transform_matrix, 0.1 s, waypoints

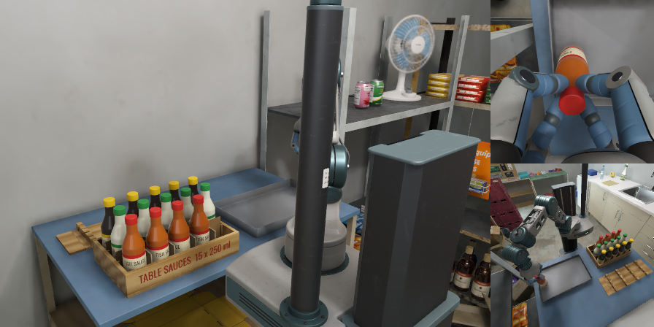R 481 -431 168, 0 -1 -100, 70 72 0, 19, tips 0 -19 157, 19 0 156, 0 19 157, -20 0 156. Base. Camera -469 641 613, 73 -60 -32, -63 -78 1
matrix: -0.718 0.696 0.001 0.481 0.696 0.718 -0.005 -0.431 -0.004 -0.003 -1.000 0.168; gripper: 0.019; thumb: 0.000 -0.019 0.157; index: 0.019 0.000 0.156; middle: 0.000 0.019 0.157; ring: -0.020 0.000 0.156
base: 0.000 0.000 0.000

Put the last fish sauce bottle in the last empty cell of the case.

matrix: -0.718 0.696 0.003 0.481 0.696 0.718 -0.007 -0.431 -0.007 -0.003 -1.000 0.170; gripper: 0.004; thumb: 0.000 0.002 0.144; index: -0.012 0.000 0.136; middle: 0.000 -0.013 0.136; ring: 0.011 0.000 0.137
